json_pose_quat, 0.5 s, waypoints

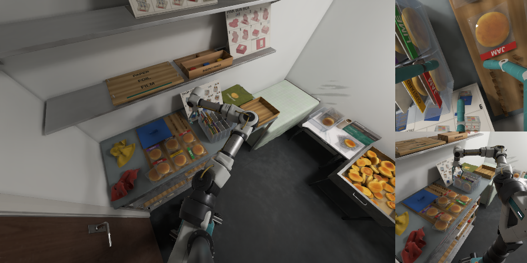R 281 -725 173, 4 -4 -100, 100 -1 4, 90, tips 0 -51 200, 44 26 200, -45 25 200. Base. Head -68 56. Camera 15 -79 1054, 21 -51 -84, -93 -37 0
{"arm": {"position": [0.281, -0.725, 0.173], "rotation": [0.029, 0.710, 0.703, -0.002], "gripper": 0.090, "thumb": [0.000, -0.051, 0.200], "index": [0.044, 0.026, 0.200], "middle": [-0.045, 0.025, 0.200]}, "base": [0.000, 0.000, 0.000], "head": [-1.190, 0.982]}

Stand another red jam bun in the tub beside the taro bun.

{"arm": {"position": [0.372, -0.654, 0.078], "rotation": [-0.002, 0.890, 0.457, -0.003], "thumb": [0.000, -0.052, 0.200], "index": [0.045, 0.026, 0.200]}, "head": [-1.188, 0.982]}
